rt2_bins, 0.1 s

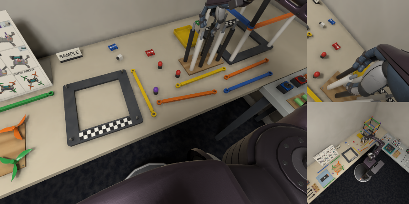R 463 -371 1017, 0 0 -100, 98 20 0, 30, tips 13 18 104, 20 60 105, 5 61 105, -8 33 55, -18 33 50. Base. Head -23 60. Camera 111 -29 1328, 45 -19 -87, -39 -92 0

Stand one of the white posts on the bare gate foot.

0 133 111 125 128 127 131 147 128 128 128 128 128 128 128 128 128 128 128 128 128 128 128 128 128 128 128 128
